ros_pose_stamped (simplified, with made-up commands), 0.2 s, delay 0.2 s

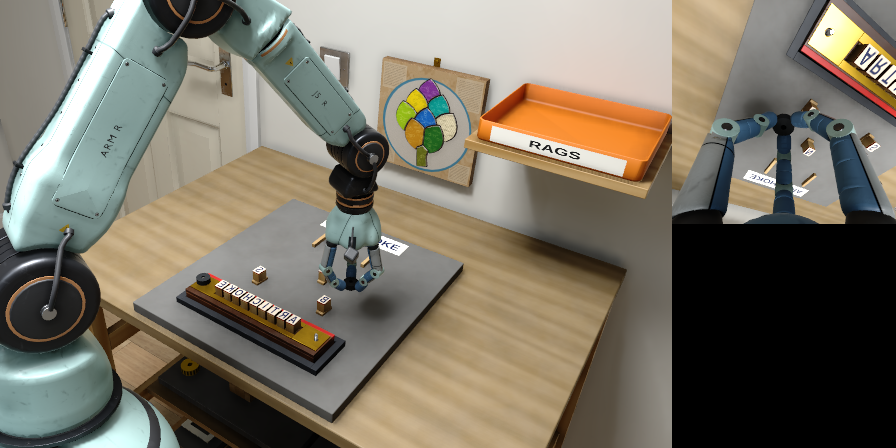R 331 -305 106, 1 -1 -100, 35 94 0, 19, tips 0 -17 146, 15 9 146, -16 9 145. Base. Camera -491 -450 739, 83 18 -53, 23 -97 4
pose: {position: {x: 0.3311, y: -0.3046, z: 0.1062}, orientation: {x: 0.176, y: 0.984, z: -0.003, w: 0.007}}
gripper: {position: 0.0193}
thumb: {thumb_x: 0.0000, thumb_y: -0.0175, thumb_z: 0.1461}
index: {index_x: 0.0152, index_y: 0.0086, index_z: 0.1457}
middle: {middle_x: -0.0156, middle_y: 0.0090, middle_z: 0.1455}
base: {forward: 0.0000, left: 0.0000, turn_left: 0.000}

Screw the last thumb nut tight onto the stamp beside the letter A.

pose: {position: {x: 0.2467, y: -0.2780, z: 0.1061}, orientation: {x: -0.148, y: 0.989, z: 0.000, w: 0.002}}
gripper: {position: 0.0047}
thumb: {thumb_x: 0.0000, thumb_y: -0.0051, thumb_z: 0.1402}
index: {index_x: 0.0019, index_y: -0.0006, index_z: 0.1379}
middle: {middle_x: -0.0024, middle_y: 0.0002, middle_z: 0.1382}
base: {forward: -0.0001, left: 0.0000, turn_left: 0.000}
